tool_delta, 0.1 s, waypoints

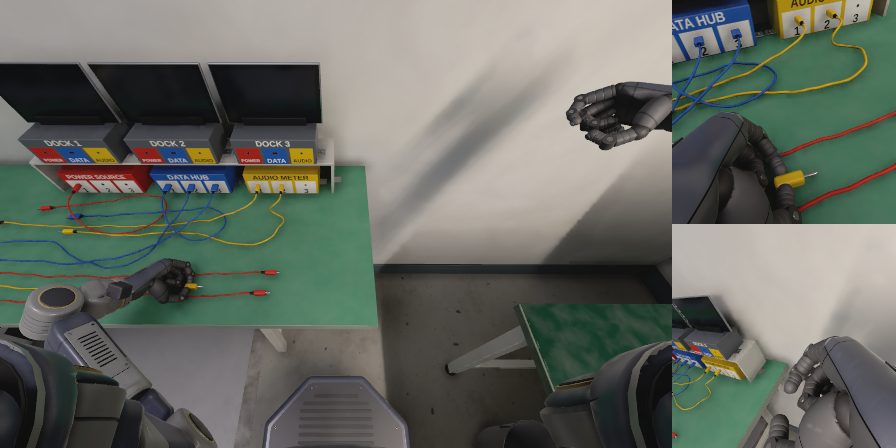R 384 269 374, -81 56 -16, -20 0 98, 11, tips 17 29 107, 18 66 108, 6 43 74, -10 40 66, -22 39 60. L -343 612 259, 50 86 0, 0 0 -100, 1, tips 18 -35 106, 18 -57 108, 7 -44 67, -10 -40 59, -21 -40 54. Base. Head 0 54. Camera 1411, 0 81 59, 100 0 0

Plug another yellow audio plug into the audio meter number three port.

R500500500500500499501t500500500i500499500m500500500r500500500l500500500 L500500501501500499499t501488494i502512493m500500497r500500499l500499498 B500500500 E499499
